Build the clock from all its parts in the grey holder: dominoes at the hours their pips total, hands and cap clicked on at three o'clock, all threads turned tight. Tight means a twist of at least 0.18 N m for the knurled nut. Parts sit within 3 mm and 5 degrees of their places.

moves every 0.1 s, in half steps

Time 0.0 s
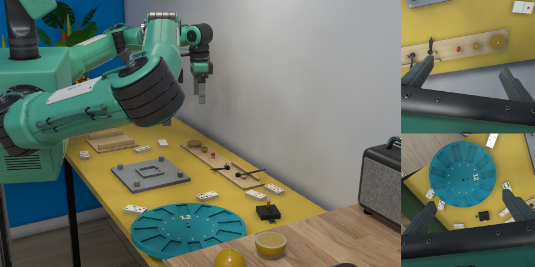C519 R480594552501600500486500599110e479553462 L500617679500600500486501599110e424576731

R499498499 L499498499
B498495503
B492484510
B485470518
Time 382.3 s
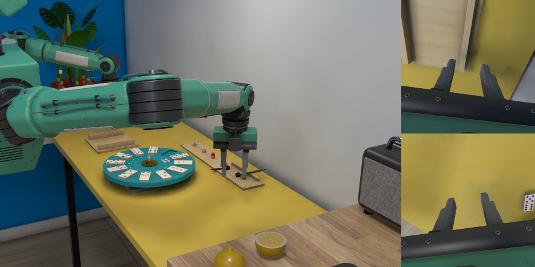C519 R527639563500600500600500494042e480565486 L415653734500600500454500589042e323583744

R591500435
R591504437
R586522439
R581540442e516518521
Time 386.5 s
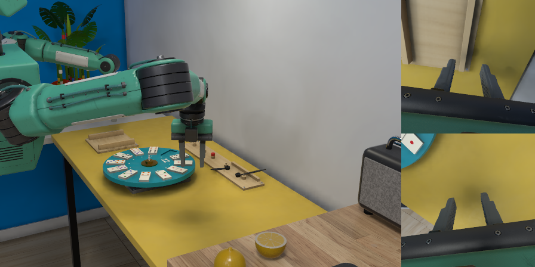C519 R497640584501600500600499494042e484560496 L415654734500600500454500589042e323583744

R556492459
R575494445
R588498437e490514471
R591498435e491510478
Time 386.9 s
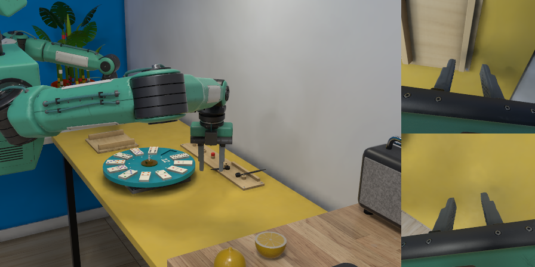C519 R510639575500600500600500494042e482563489 L415653734500600500454500589042e323583744

R592498436
R592498436
R591500435
R591502435
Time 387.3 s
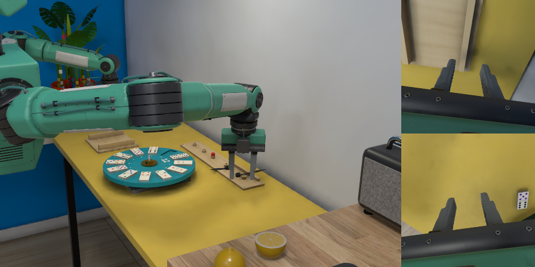C519 R529639562500600500600500494042e480566485 L415653734500600500454500589042e323583744

R589512436e509510511
R585528440e513512518
R580548446e519524524
R573566450e522530529
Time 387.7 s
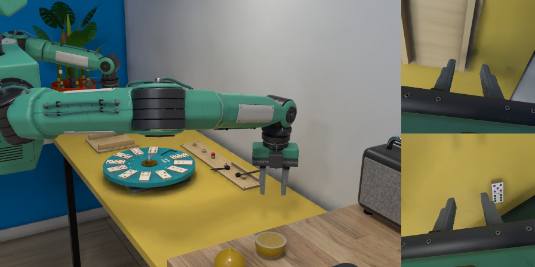C519 R550645547499600500600501494042e482570487 L415653734500600500454500589042e323583744

R564574453
R560572458
R550562465
R539546474
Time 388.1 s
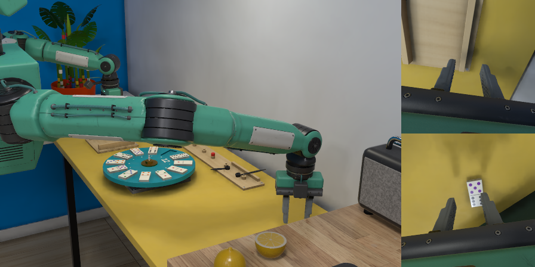C519 R562659538499600500600501494042e487577493 L415653734500600500454500589042e323583744

R524528484
R508512494
hold
hold
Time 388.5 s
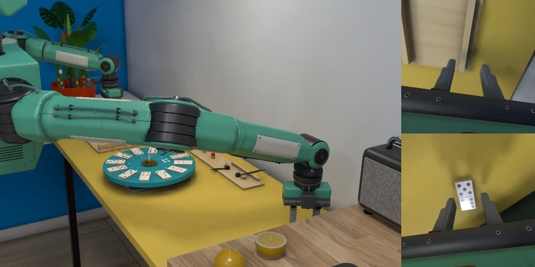C519 R566664535500600500600500494042e488580495 L415653734500600500454500589042e323583744

hold
hold
R482476510
R465454522
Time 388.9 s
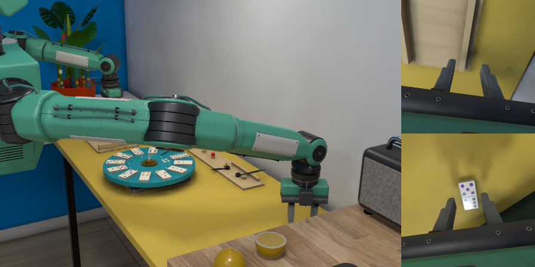C519 R564661537500600500600500494042e487579494 L415653734500600500454500589042e323583744

R448432534
R437422539
R433416544e481460476
R429420545e484458485
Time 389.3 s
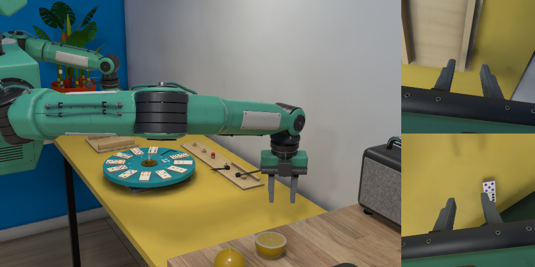C519 R552645546501600500600499494042e483571488 L415653734500600500454500589042e323583744

R423434551
R415452557
R408474561
R405488564
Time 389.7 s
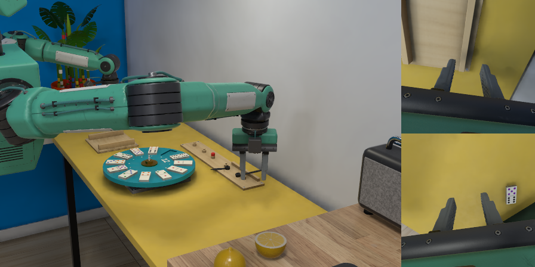C519 R534637558501600500600499494042e480566485 L415653734500600500454500589042e323583744

R402496564e503486511
R404498563e506482520
R404500566
R405500564
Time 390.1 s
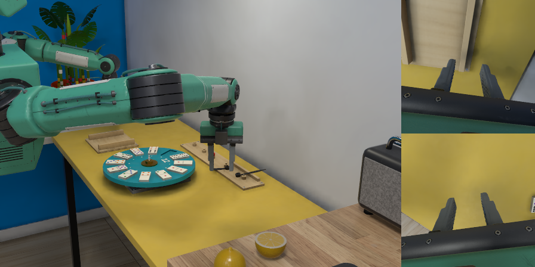C519 R514637572501600500600499494042e481562487 L415653734500600500454500589042e323584744

R408502561
R416506555e516484541
R434512542
R454516528
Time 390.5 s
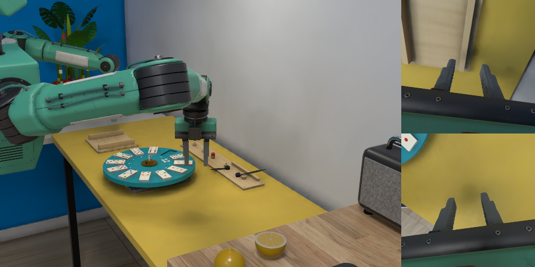C519 R498639583501600500600499494042e483559495 L415654734500600500454500589042e323583744

R476512513500502503500
hold
hold
hold
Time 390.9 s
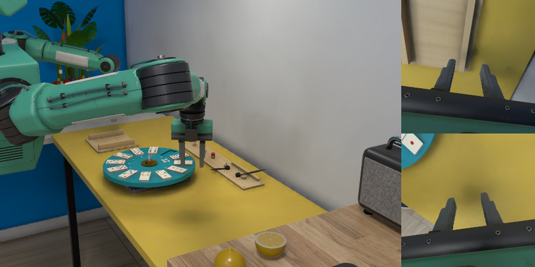C519 R496640584500600500600500493042e484560497 L415653734500600500454500589042e323583744

hold
R521494484
R545492468
R567494451
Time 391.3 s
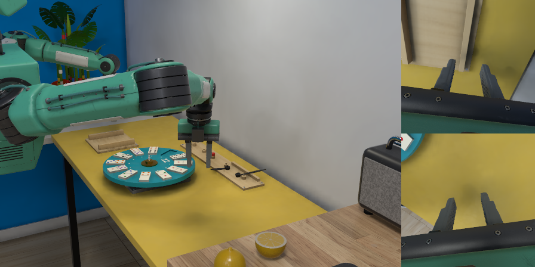C519 R503639580500600500600500493042e483561494 L415653734500600500454500589042e323583744

R584496439e487512465
R591498435e488510472
R591498435e491512478
R591498435500500497500e495516485
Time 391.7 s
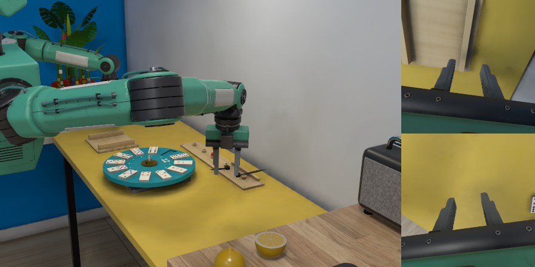C519 R519639568499600500600501493042e481564487 L415653734500600500454500589042e323583744

R593498434e497514489
R592500436e501510499
R589506436
R586520439
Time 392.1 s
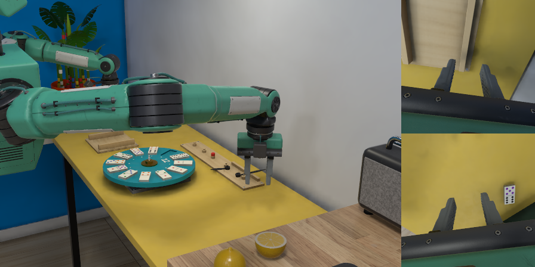C519 R541640553500600500600500493042e480566485 L415653734500600500454500589042e323583744

R582540440
R575558448
R568570452
R563572458
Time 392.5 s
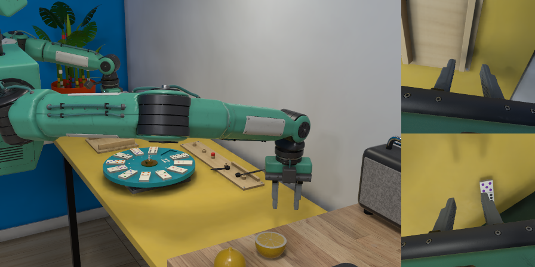C519 R557653541499600500600501493042e484573489 L415653734500600500454500589042e323583744

R556568462e523532539
R545556468
R532538478
R515518490
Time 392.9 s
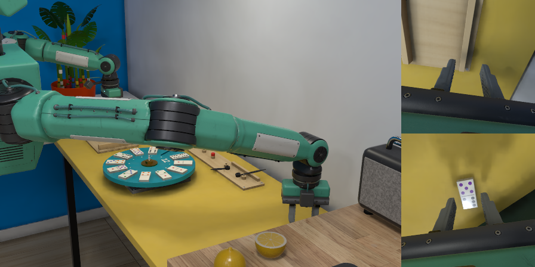C519 R566664535499600500600500493042e487579495 L415653734500600500454500589042e323583744

R504504499
hold
hold
R493508499500498500500
R490516496
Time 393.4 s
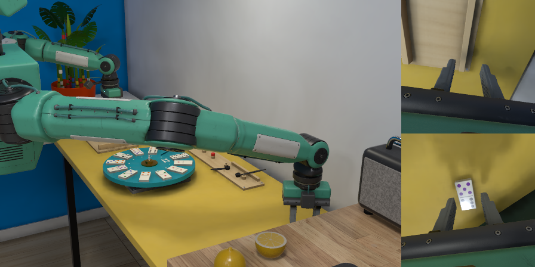C519 R566665535500600500600500493042e488580495 L415653734500600500454500589042e323583744

R491518495
R496518499
R497520500
R497522500
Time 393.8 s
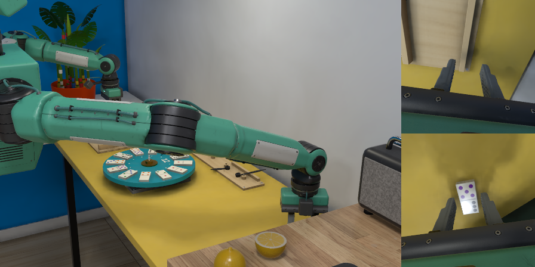C519 R565669535500600500600500494042e488582495 L415653734500600500454500589042e323583744

R497514500
hold
hold
R499498499
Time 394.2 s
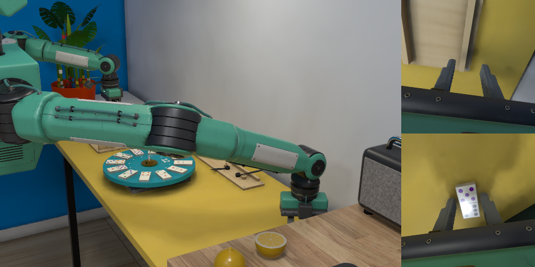C519 R565671535500600500600500494042e488583496 L415653734500600500454500589042e323583744

R499498499500500500474
hold
hold
hold
R499494499
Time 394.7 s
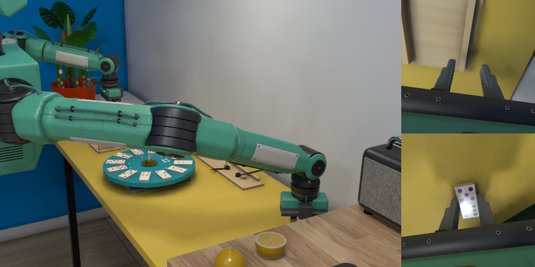C519 R565671535500600500600500494029e488583496 L415653734500600500454500589042e323583744

R499482499
R496466501
R485448519501504499500
R471434536500506500500
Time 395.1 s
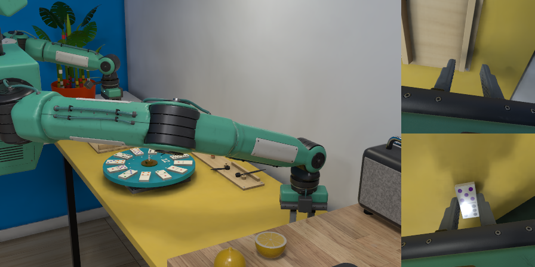C519 R564665536500600500600500493029e487580494 L415653734500600500454500589042e323583744

R460424550500508500500
R455422562500508500500e494458500
R448436572500510500500e499460510
R439456580500510500500e503470517
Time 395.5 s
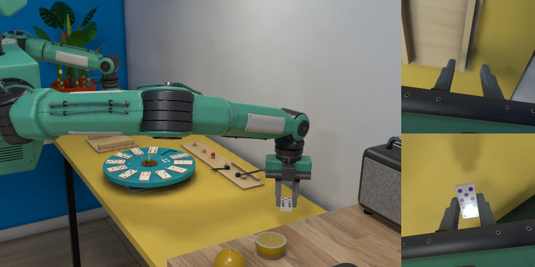C519 R555650549501600500599499486029e485571493 L415653734500600500454500589042e323583744

R435478585500510503500e506482523
R434492589500510503500e511484532
R434498592501510501500e512486537
R434500589500508500500e514486544
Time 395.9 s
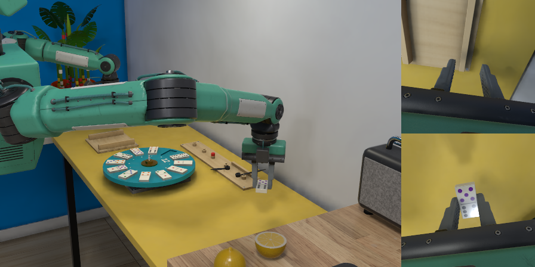C519 R542648568500600500598500479029e487567498 L415653734500600500454500589042e323583744

R432500588500508500500e515490548
R433498590501510501500e515488553
R433498590501510501500e515488559
R434498589500508500500e514488563
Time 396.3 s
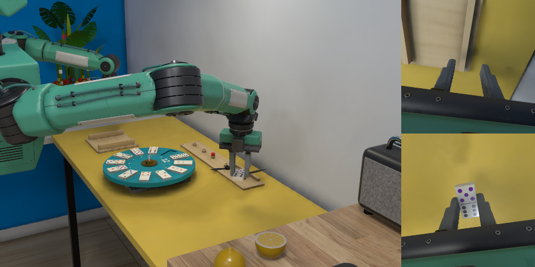C519 R528648588500600500596500472029e490564509 L415653734500600500454500589042e323583744

R434500589501508499500e513490568
R434500589503510500500e511490572
R434498589501510501500
R434498589500508500500
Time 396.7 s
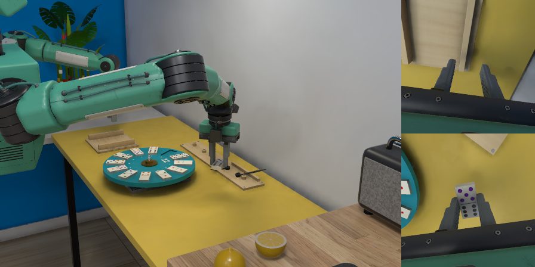C519 R514648607500600500594500466029e492561523 L415653734500600500454500589042e323583744

R434500589500508500500
R434498589500510500500
R434498589501510501500e496494588
R434498589503508500500
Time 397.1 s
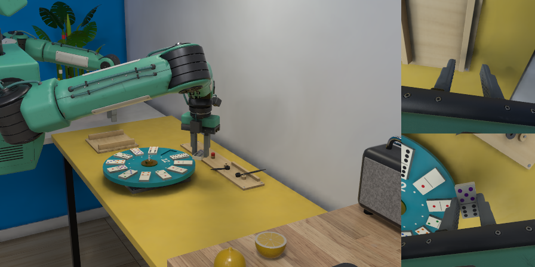C519 R501648627500600499591500459029e492560541 L415654734500600500454500589042e323583744

R432498588501508499500
R434498586500510500500
R435502588500510500500
R437510586501508501500e476510591
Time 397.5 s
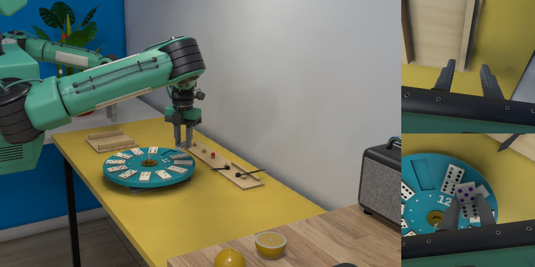C519 R487648646500600499588499453029e489560560 L415654734500600500454500589042e323583744

R442526578503508500500
R450540566501508499500
R464542546500508500500
R477534527
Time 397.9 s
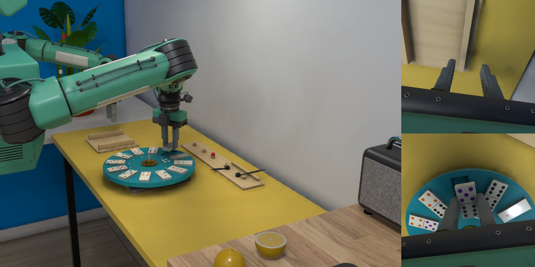C519 R477655660501600499586499449029e484564576 L415654734500600500454500589042e323583744

R489520512503502500500
hold
hold
hold
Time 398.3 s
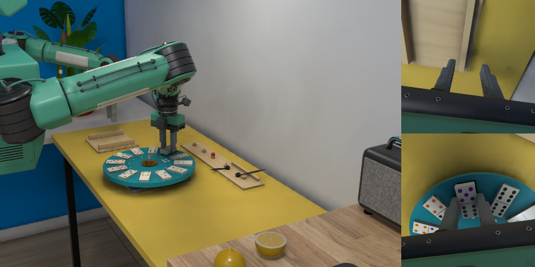C519 R475659663500600500585500447029e484566578 L415653734500600500454500589042e323583744

hold
hold
hold
R501496496
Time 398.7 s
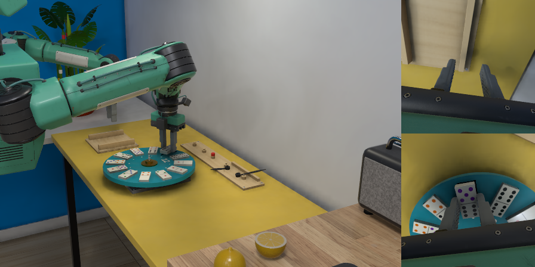C519 R475659663500600500585500447029e484566578 L415654734500600500454500589042e323583744

hold
hold
R497498497
hold
R500502497
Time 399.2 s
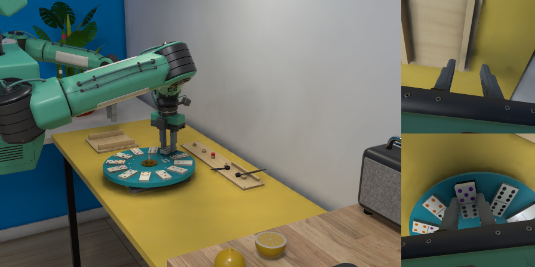C519 R475658663500600500585500447029e484566578 L415654734500600500454500589042e323583744

R500506497
R499510496
R499508496
R499506496
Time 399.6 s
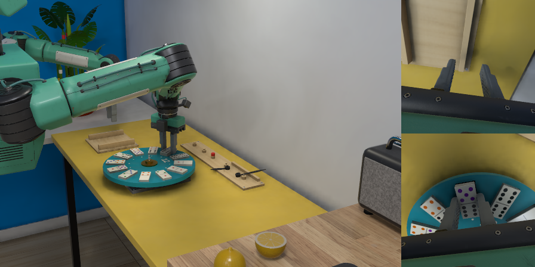C519 R475660662500600500585500447029e484567578 L415654734500600500454500589042e323583744

R500504497
hold
hold
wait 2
R500500497500500500513
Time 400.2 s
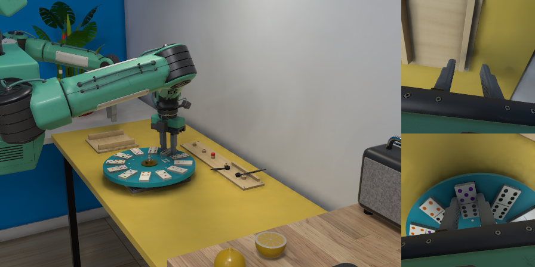C519 R475661662500600500585500447029e484567578 L415654734500600500454500589042e323583744

hold
hold
hold
R500490497
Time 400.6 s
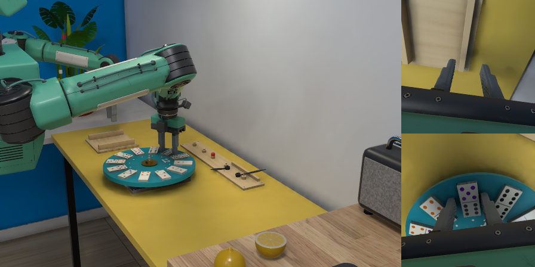C519 R476661662501600500585500447042e484568578 L415654734500600500454500589042e323583744

R500474497
R514464494500490500497
R541466486500474500500
R569476480500462500495
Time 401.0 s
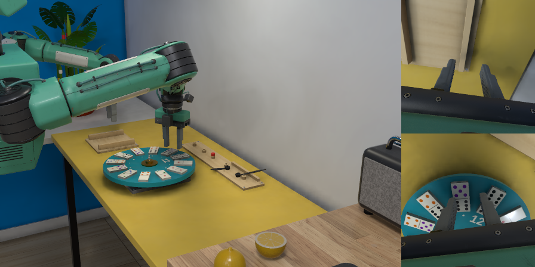C519 R481655661501600500591499458035e485565576 L415654734500600500454500589042e323583744

R587488473500454500500
R594494471500450500496
R597498471500448500500
R597498471501448499496
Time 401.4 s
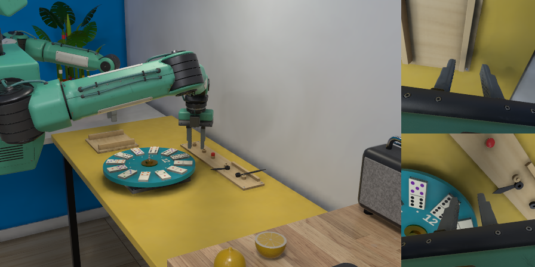C519 R502654655500600500600500494027e489570568 L415654734500600500454500589042e323583744

R597500471501448499500
R593506473500450500500
R584516476500452500500
R567524479500458500500
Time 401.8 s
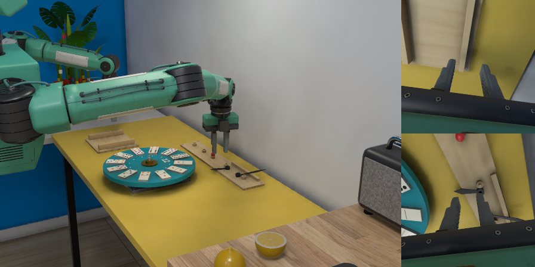C519 R521656650500600500596501529027e491576565 L415654734500600500454500589042e323583744

R546522484501468499500
R525516491501482499500
R511506494
hold
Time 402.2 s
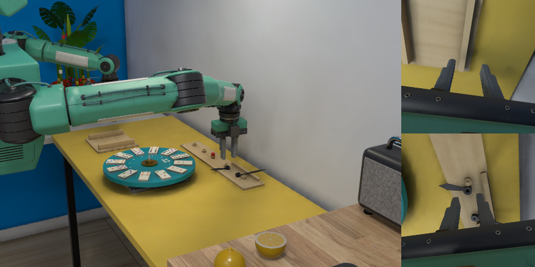C519 R526660648500600500592500540027e491581565 L415654734500600500454500589042e323583744

hold
hold
R497522497500506497500e497510509
R497544494500514497500e497520509
R497548494e497526511
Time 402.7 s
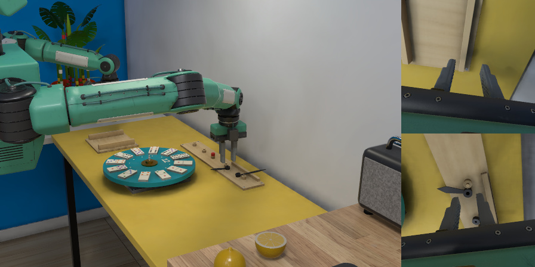C519 R526664648501600500594499535027e491582566 L415653734500600500454500589042e323583744

R499536496e496520507
R499518499
hold
R499498499
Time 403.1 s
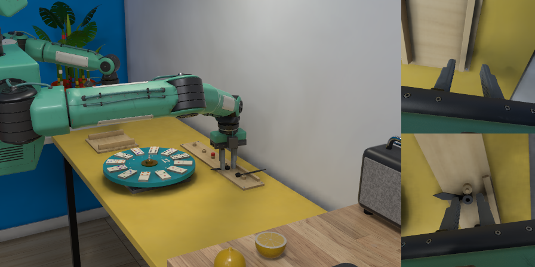C519 R526669648501600500594499534027e491584567 L415653734500600500454500589042e323584744

hold
R500498497501500499479
hold
hold
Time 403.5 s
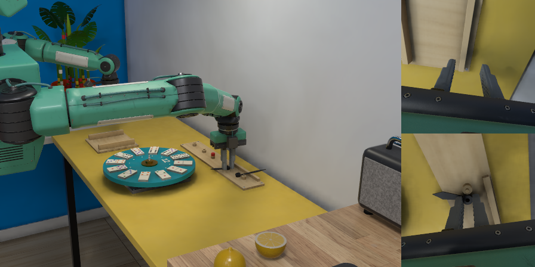C519 R526669648502600500594498534015e491584566 L415653734500600500454500589042e323584744

hold
R499496499
R499480499
R494460497500496500500
R476448493500476500500
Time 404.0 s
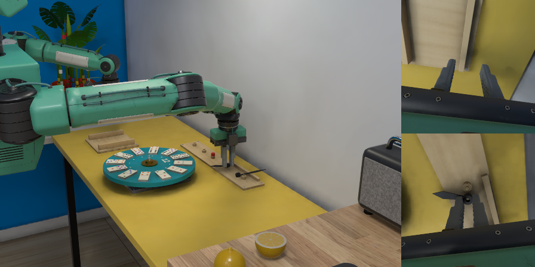C519 R525665648502600500594498535015e491582566 L415654734500600500454500589042e323584744

R455446490499454501500
R439440488499434501500
R428436489499424501500
R422442486499420501500
